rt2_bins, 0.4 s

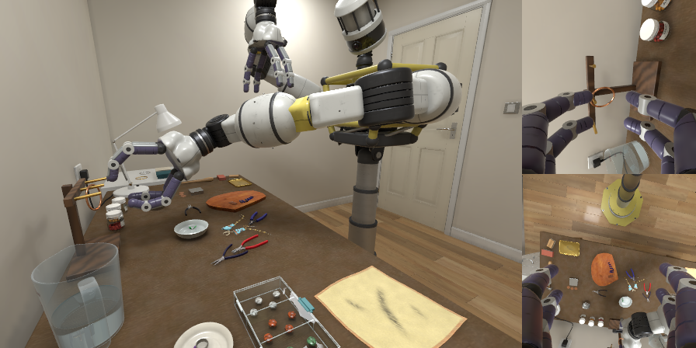R 571 0 509, 0 0 -100, -33 94 0, 202, tips 29 -117 235, 29 116 235, -29 116 235, -29 -116 235. L 1112 300 191, 89 17 -43, -42 -8 -90, 63, tips 30 45 226, 29 -44 226, -29 -45 226, -29 44 226. Camera 935 1043 381, -29 -93 -24, -95 31 -2

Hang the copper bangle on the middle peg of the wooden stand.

0 128 128 128 128 128 128 0 128 128 128 128 128 128 128 128 128 128 128 128 79 120 145 128 128 128 175 128 128 128 128 128 128 128 128 128 128 128 128
